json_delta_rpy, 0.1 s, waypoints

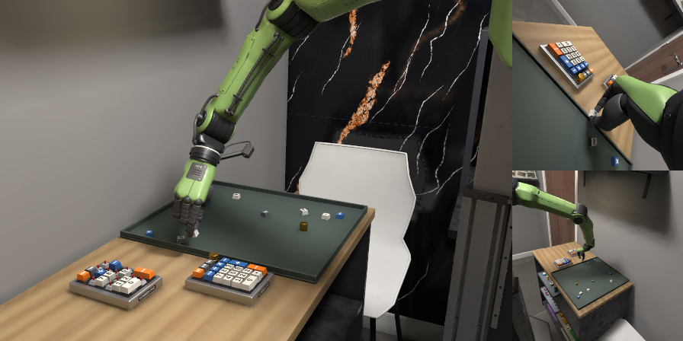R 178 -591 56, 5 -17 -98, 92 39 -2, 3, tips 15 35 124, 15 61 125, 7 44 69, -10 41 61. Base. Camera 886 102 500, -76 -57 -31, -60 80 1

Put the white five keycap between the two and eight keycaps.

{"arm": {"position": {"x": 23.2, "y": -21.9, "z": -3.1}, "rotation": {"roll": -3.2, "pitch": -0.9, "yaw": -9.0}, "grip": 0.00, "thumb": {"thumb_x": 0.2, "thumb_y": 4.3, "thumb_z": -1.1}, "index": {"index_x": 0.3, "index_y": -4.3, "index_z": -1.1}, "middle": {"middle_x": -0.1, "middle_y": -0.1, "middle_z": 0.1}, "ring": {"ring_x": 0.0, "ring_y": 0.0, "ring_z": 0.2}}}
